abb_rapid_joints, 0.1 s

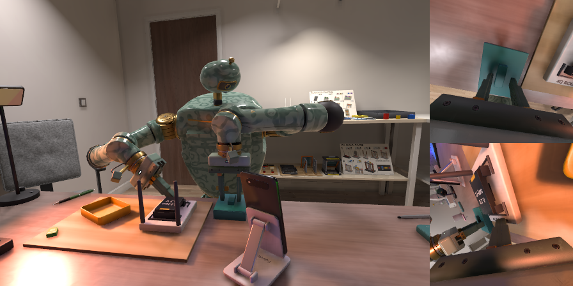R joints 87 47 -58 112 115 -70 84, 582 -78 43, 14 75 -65, -11 -64 -76, 0. L joints 124 28 -93 102 133 -108 108, 562 92 39, 0 0 -100, -1 -100 0, 36. Torso joints 75. Base. Camera 1174 176 301, -97 -19 -17, -19 98 -4
T_ROB_R: MoveAbsJ [86.8,47.1,-58.5,111.6,114.7,-70.5,84.3], vmax, fine, tool0;
T_ROB_R: g_MoveTo 0.0;
T_ROB_L: MoveAbsJ [124.3,27.7,-93.4,101.8,133.2,-108.5,108.4], vmax, fine, tool0;
T_ROB_L: g_MoveTo 35.7;
Set_torso [75.5];
Set_base [0.0,0.0,0.0];

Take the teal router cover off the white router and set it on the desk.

T_ROB_R: MoveAbsJ [86.7,46.7,-59.3,111.2,114.3,-71.3,84.6], vmax, fine, tool0;
T_ROB_L: MoveAbsJ [123.9,27.6,-93.5,101.7,132.9,-108.3,108.2], vmax, fine, tool0;
T_ROB_L: g_MoveTo 35.9;
Set_torso [74.4];
Set_base [0.0,0.2,0.0];
